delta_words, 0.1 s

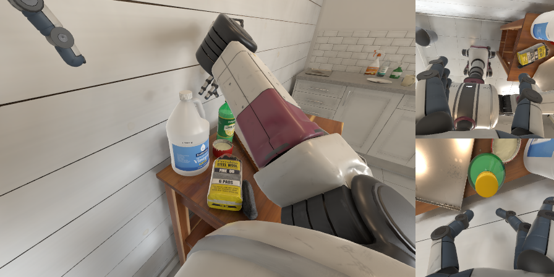R 65 230 731, -9 99 11, -81 0 -58, 41, tips 0 -30 145, 23 101 130, 0 29 146, -23 100 132. L -200 20 151, 0 100 0, 61 0 79, 126, tips 0 76 145, 23 -74 147, 0 -74 147, -23 -74 147. Camera 464, 0 54 84, 100 0 0

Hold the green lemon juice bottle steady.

R right 1 up 15 near 1 tipnear 1 cw 1 tipleft 1 open 40t500477500i500500500m500523500r500502498 L right 0
